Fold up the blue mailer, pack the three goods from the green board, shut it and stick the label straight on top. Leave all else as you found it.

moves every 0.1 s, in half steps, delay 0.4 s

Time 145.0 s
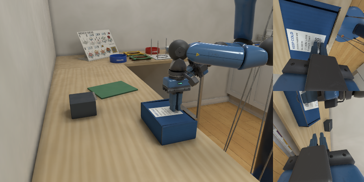C521 R547569471417549473453413484012e649543546 L538590437500600500595500531012e618532429

hold
R500500500501500499538 L506476476500496508540
L513454450501490517540
L521456430508478518540
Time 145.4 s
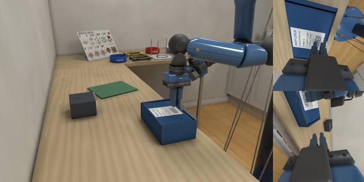C521 R546569471417549473453413484012e649543546 L538585437500600500595500531012e617532429

L525468417519468515540
L524476408526460513534
L521478406528458514500
L520478407529458513500
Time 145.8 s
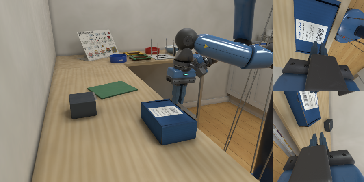C521 R546570471418550473453413484016e649543546 L539579430492600501593507537019e622535427

L519480411527460512500
L517482428520468510500
L512486449515476508500
L507494474509488502500
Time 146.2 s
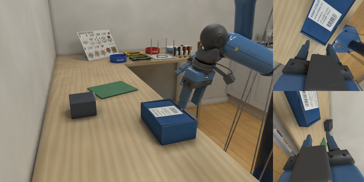C521 R546569471418550473453413484050e649543546 L544573409478596516576507564060e631540417

hold
hold
hold
hold
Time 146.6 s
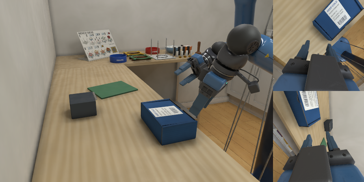C521 R546569471418550473453413484050e649543546 L547570395467591524560500580060e636541410

hold
hold
hold
hold
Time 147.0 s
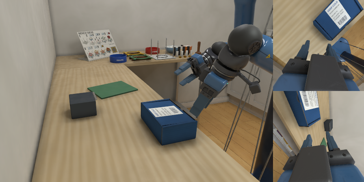C521 R546570471418550473453413484050e649543546 L547570395468591525560500580060e637541410

hold
hold
hold
hold
hold
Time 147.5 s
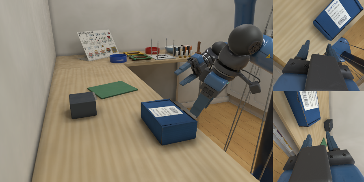C521 R546570471418550473453413484050e649543546 L547570395468591525560500580060e636541410

hold
hold
hold
hold
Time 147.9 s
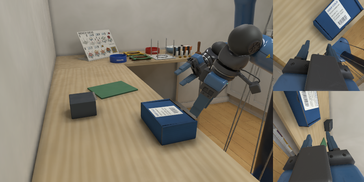C521 R546570471418550473453413484050e649543546 L547570395468591525560500580060e636541410

done
